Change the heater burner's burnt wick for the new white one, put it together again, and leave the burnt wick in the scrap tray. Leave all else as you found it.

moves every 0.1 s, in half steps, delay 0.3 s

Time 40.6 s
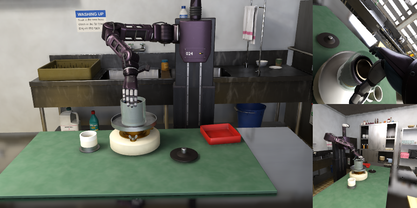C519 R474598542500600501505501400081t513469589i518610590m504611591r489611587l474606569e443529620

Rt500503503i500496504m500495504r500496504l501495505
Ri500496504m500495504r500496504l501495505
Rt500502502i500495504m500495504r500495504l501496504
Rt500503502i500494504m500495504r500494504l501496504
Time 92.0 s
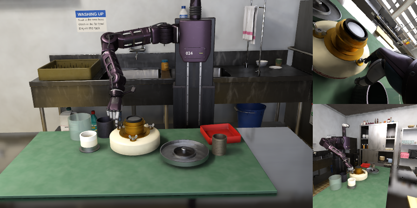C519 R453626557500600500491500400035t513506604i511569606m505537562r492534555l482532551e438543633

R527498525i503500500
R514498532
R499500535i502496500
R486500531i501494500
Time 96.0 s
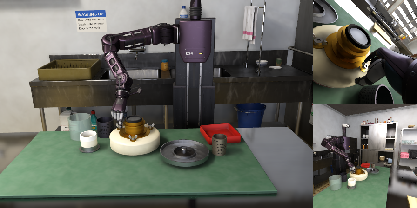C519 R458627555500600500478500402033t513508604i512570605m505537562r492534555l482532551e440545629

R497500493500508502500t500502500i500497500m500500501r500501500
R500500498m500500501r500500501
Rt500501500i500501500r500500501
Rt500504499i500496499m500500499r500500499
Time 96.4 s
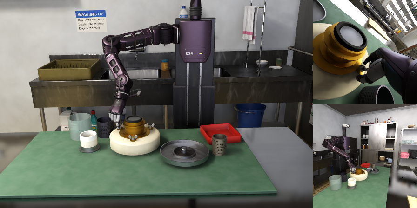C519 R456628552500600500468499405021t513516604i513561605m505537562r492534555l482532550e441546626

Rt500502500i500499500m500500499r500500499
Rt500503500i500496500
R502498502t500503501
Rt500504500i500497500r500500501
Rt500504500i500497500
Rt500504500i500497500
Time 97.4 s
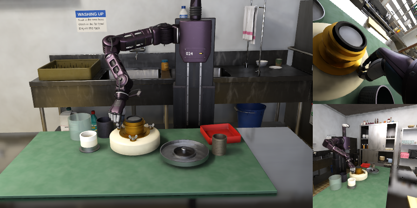C519 R456628551500600500467500406009t513524604i513554605m505536562r492534556l482532550e441547626

Rt500501500i500499500
Rt500505498i501494498r500500499
Rt501509497i502489496m500500497r500500497l500500498
Rt501511496i502488496
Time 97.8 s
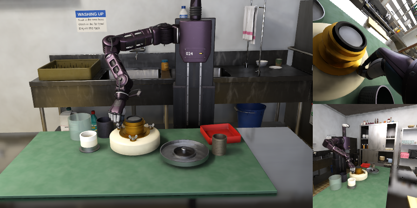C519 R456628551500600500467500406004t513528605i513553606m505536562r492534556l482532550e441547626

Rt501511496l501500498
Rm500500497r500500498l501500498
Rr500500498
Rm500500497r500500498l500500498
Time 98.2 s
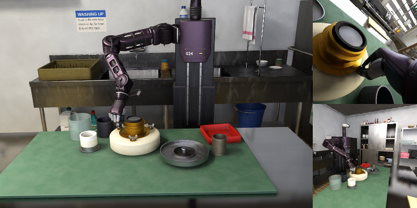C519 R456628551500600500467500406003t513529604i513551605m505536559r492534553l482533548e441547626

hold
Rm500500497r500500498l500500498
hold
R502490502
R502482500m500501498r500501498l500501499
R499478496
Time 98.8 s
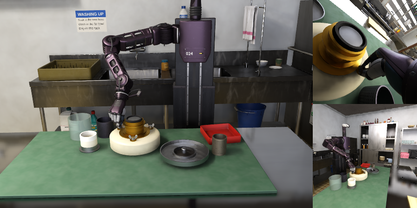C519 R456628551500600500467500406003t513529604i513552605m506536556r492533551l482533545e441547626

R498476490
R492484477e504488487
R487496464e511492471
R483502456r499501499l500501499
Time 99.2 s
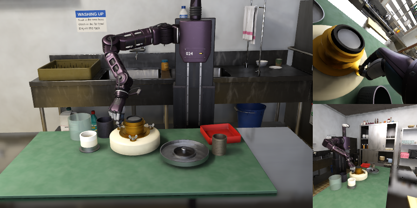C519 R456625551500600500467500406003t513529604i513552605m506537553r492534548l482533544e441545626

R484504458
R488510470
R494518481
R498524492
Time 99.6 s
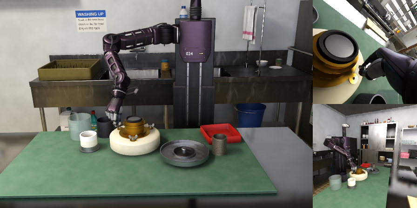C519 R453624544500600500467500406003t513529604i513552605m506538553r492534548l482534543e442544621

R500524498
R500516502
hold
hold
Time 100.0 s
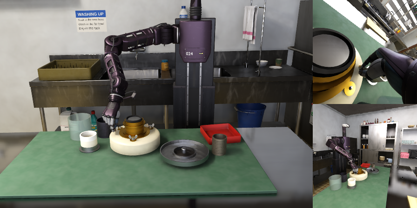C519 R451627539500600500467500405003t513529604i513552605m506538553r491535547l482535543e445546617

R502498502
hold
Rt501505499i501494499
Rt500499500i500499500
Rt500498500i500502500
Rt500496500i500504500
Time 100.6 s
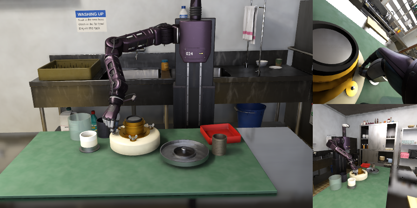C519 R451629539500600500467500406003t513529604i513552605m506538553r491535547l482535543e446548616

Rt500493500i500507500m500500502r500500501l500500501
Rm500500505l500499504
Rr500499505
Ri499501500m500500505r500499504
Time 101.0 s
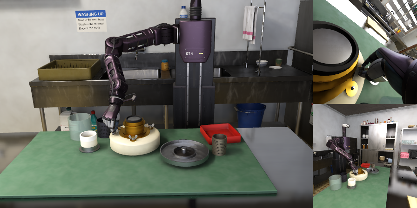C519 R451629539500600500467500406007t513527604i513554605m506538553r491535547l482535543e446548616

Rt500499500m500500505l501498503
Rr500500502l501499503
Rm500499503
Rm500500501r500500502
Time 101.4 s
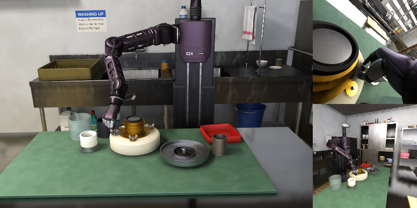C519 R451629539500600500467500406015t513521604i513559606m506537558r491534551l482534546e446548616

Rm500500501r500500502
R502494502l500500501
R502474502
R502450502t500493501i500506500r500500501
R509428504t500485501i500514500
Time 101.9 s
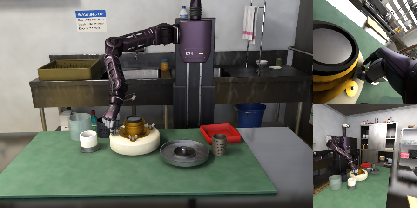C519 R451629539500600500467500406016t513520604i512560606m506537562r491534554l482532549e446548616

R521418512500498500500t500486500e484458523
R546428528500492502500
R570450544501488504500
R586476555503486504500t500499500
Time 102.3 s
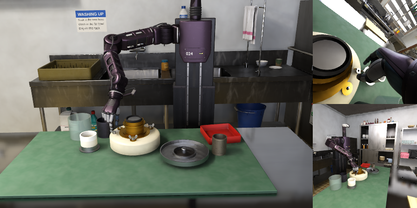C519 R451621540499600500467500406024t513514605i512565606m506537562r491534555l482532550e443543619

R595492559503486504500
R599500560503486504500
R599502560501486504500
R595510557501486504500e507508482
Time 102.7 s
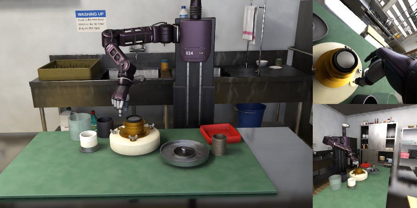C519 R463609547497600500474499403037t513505604i512573606m506537562r491534555l482532550e441538625

R583520549503486504500e515514471
R553536532e512518475
R521546514e509520484
R505532503
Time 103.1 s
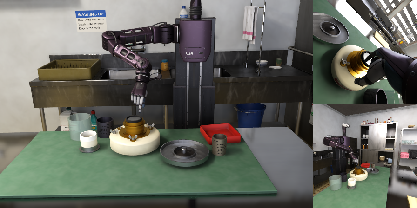C519 R483610560494600500484499401037t513505605i512573606m506537562r491534555l482532550e441540624

R500512500
hold
hold
R504518501
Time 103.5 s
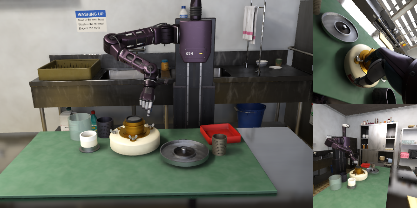C519 R489617564493600501487500401037t513505605i512573606m506537562r491534555l482532550e443544619

R504536501
R502544500
R500538500
R495524497
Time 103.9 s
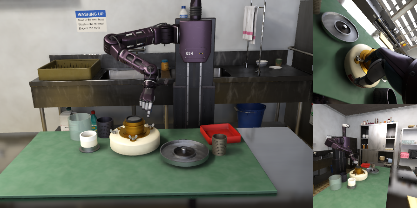C519 R489619564493600501487500401037t513505605i512573606m506537562r491534555l482532550e444545619

R488508490
R488500482
R495498474
R506498470
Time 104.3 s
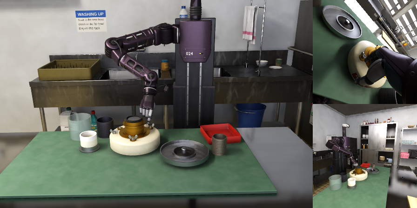C519 R489627563493600501487500401037t513505605i512573606m506537562r491534555l482532550e445549618

R516498468
R528500474
R535500483i501506499e519500470
R540498498i501505499
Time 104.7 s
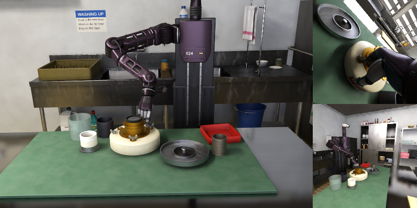C519 R488627559493600501487500401035t513505605i512569606m506537562r491534555l482532550e446548616

R537496511i502503500
R527498525i502501500
R516498531i502498501
R501498535i501496501
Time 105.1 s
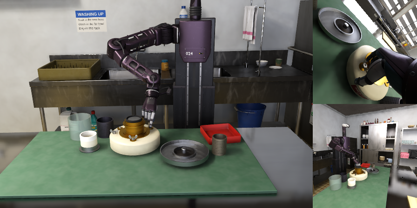C519 R493627556493600501487500401038t512505605i512575605m506537562r491534555l482532550e449549610

R488500531i499495501
R476500523i499497500
R470500514
R468498502
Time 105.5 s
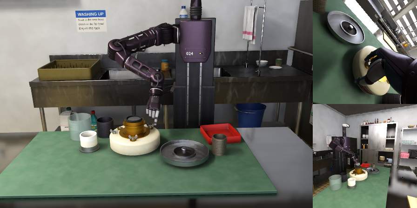C519 R496627561493600501487500401039t513505605i514576605m506537562r491534555l482532550e449550612

R469498490
R477498478
R490498471
R502500469i499503500e510496480
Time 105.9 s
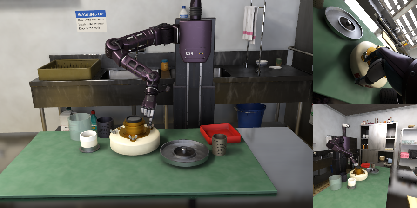C519 R490627564493600501487500401037t512505605i513573605m506537562r491534555l482532550e445549617

R512500469e515496473
R524500475i499506500e519500470
R533500481i499508500
R540500494i500508499
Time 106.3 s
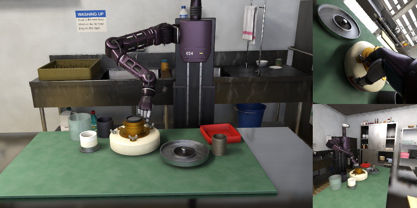C519 R487626559493600501487500401035t512505605i513568606m506537562r491534555l482532550e446548616

R540500507i501505499
R532498520i502501500
R520498531i503498500
R505498534i502495501
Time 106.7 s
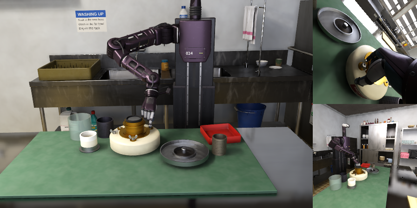C519 R492627556493600501487500401038t512505605i511575605m506537562r491534555l482532550e449549611

R492500534i501493501
R479500527i500493501
R471500518i500492501
R467500506
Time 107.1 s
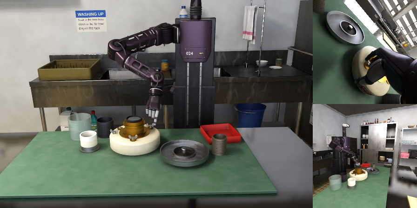C519 R496626560493600501487500401041t513505605i513579605m506537562r491534555l482532550e449550611

R466500494i499494500
R472498481e496488503
R483498473i498499499e502488491
R496498468i497502500
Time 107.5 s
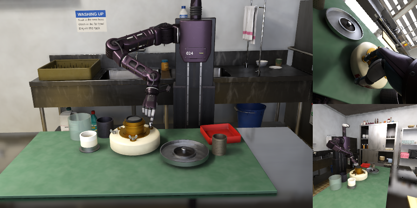C519 R491626564494600501488500401037t512505605i515573606m506537562r491534555l482532550e445549617

R510498466i497504500
R521500471i498507500
R530500478i499509500
R539500488i500511500
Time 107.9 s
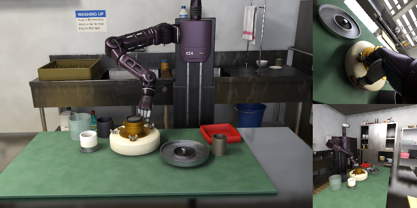C519 R487626560493600501488500401033t512505605i513566605m506537562r491534555l482532550e446547616

R543502500500500500500i501512499
R539502511i502510499
R527502521i503506499
R512500530
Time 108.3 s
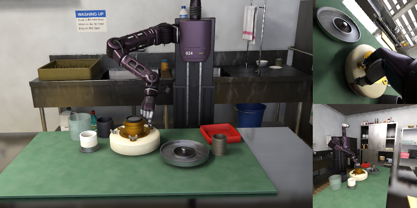C519 R491626556493600501486500401035t512505605i511568605m506537562r491534555l482532550e449549612

R499498535i504496501
R486498531i504489503e481492526
R474500523i501489502e481486526
R466502513i500483503
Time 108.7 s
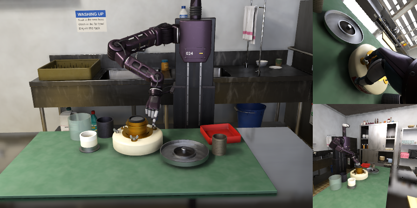C519 R496626559493600501486500401044t512505605i511586603m506537562r491534555l482532550e449550611

R464502501i499484502
R469504486i498488501
R475504476i497490500
R490506469
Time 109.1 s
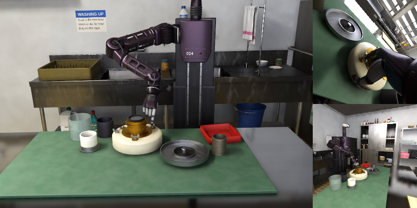C519 R492626564493600500487499401040t513505605i516579605m506537562r491534555l482532550e446548616

R502506467i497500500
R517506470i497507501
R528504478i496512501
R537502489i498509500
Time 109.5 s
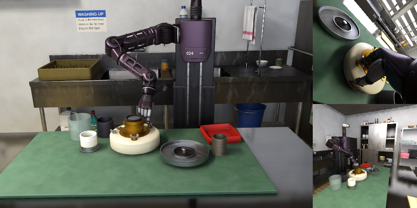C519 R488625560493600500487499401031t512505605i515562605m506537562r491534555l482532550e445547617

R537498503i500505500
R530496517i501503500
R519498525e502500498
R508500529
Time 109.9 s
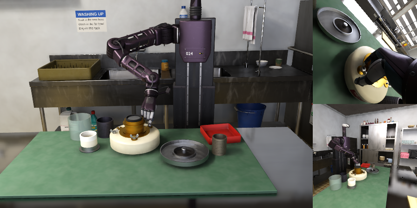C519 R492626556493600501487500401036t512505605i511570606m506537562r491534555l482532550e449549611

R497500529500498500500
R493500518500492500500
R496500503500482500500
R498500490502472498500
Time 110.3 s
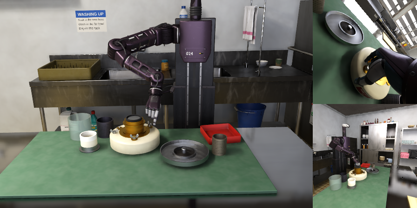C519 R496626560493600501487500401037t512505605i512573606m506537562r491534555l482532550e449549611

R497500486502464498500
R495500485502462498500
R493502487500462498500
R495500485499462496500e496476501
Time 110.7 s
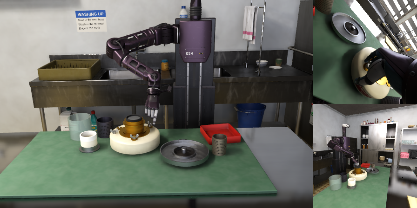C519 R495626561494600500499500400037t512505605i512573606m506537562r491534555l482532550e447548614

R495502487501460496500e499476496
R495502485502460498500e501486496
R495502487502460498500e504488491
R497502486502460498500e510478480
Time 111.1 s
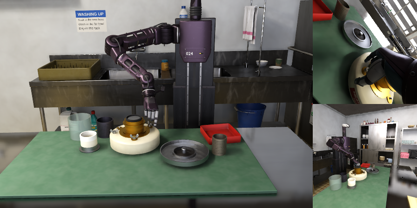C519 R494627558496600499526500403037t512505605i512573606m506537562r491534555l482532550e446545615

R497500486502462498500
R498498490500476498500e512476479
Re495506507
Re486526523
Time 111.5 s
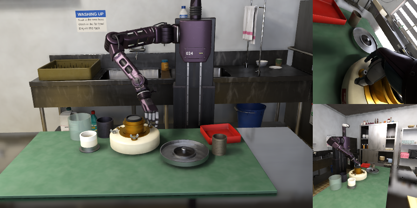C519 R492627555498600500553501415037t512505605i512573606m506537562r491534555l482532550e447541613

Re487530525
Re488534525
Re489536527
Re491538526
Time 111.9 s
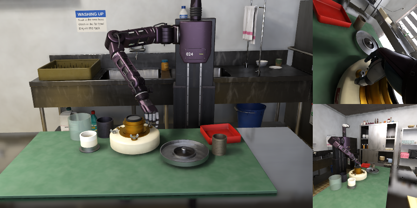C519 R492627554499600499561500421037t512505605i512573606m506537562r491534555l482532550e447540612

Re493538526
Ri500502500e495538525
R500500498500490500500t500511500i500491500
R496502491500476500500e505508495
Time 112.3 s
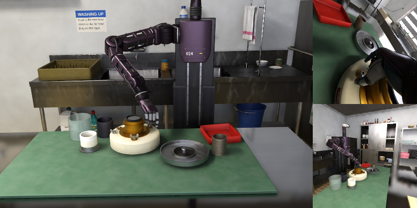C519 R492627554499600500561500421037t512505605i512573606m506537562r491534555l482532550e445547617

R498500488500474498500t500510500e506504491
Rt499500499i500499499
Rt501505499i501494499m500500499r500500499l500500499
Rt501510498i501489498m500500497r500500497l501500498
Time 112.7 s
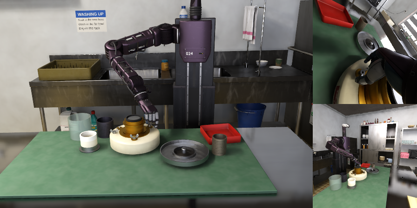C519 R491628553499600500567501426030t513509605i512567606m506537562r491534555l482532550e445552619

Rt502513498i502487498
Rt502513498i501490498m500500497l501501498
R502500498500494500500t502512499i501493499m500500497r500500498l501500498
R503500493500486500500t502511498i500495499r500500498l501500498
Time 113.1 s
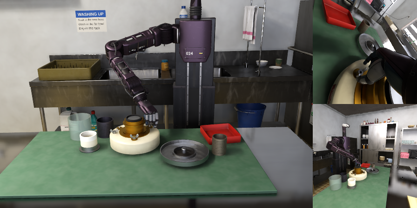C519 R491628552500600500572500430022t512514604i513560605m506537561r491534554l482532549e446552618

R505498493500488500500t501512498i500496499m500500497r500500498l500500498
R505498495r500500498l500500498
Rt500510498i500499500m500500498r500500498l500500498
Rt500508499i500502501m500500498r500500498l500501498
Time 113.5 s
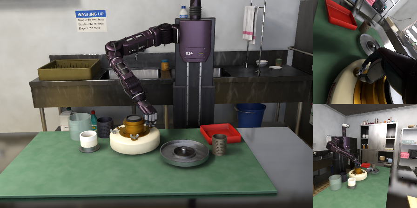C519 R490628552500600500575500434013t513518604i514550603m506537557r492534552l483533547e446553618

Rt499506499i499504501r500501499l500501499
R504490497500502500500t500503500i500501501
R504470499500506500500t500501500i500499500m500500501r500500501l500499501
R501458504498514500500t500499500i500499499
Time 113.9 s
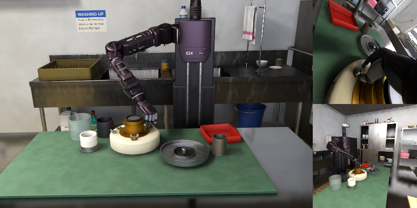C519 R490628552500600500576500435014t513517604i514550604m506537554r492534549l482533544e446553618

R497468515498526502500t500494500i500506500m500500502
R494480520498534502500t500486500i499519501m500499503r500500503l500500502
R494486522498538502500t500489500i499519502m500498504r500500504l500500503
R496488519498540502500i499514501m499500505l501500502
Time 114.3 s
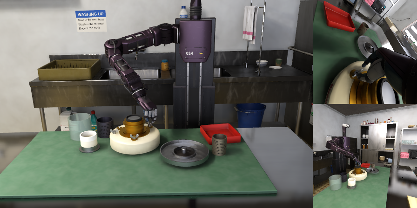C519 R491622552500600499572500430014t513517604i514551604m506537555r492534550l482533545e445550619

R496488519500540502500i500507500m499501505r500500503l501500501
R496488519501540504500l500500501
R494488520499540504500r500500502l500500502
R493488518498538502500
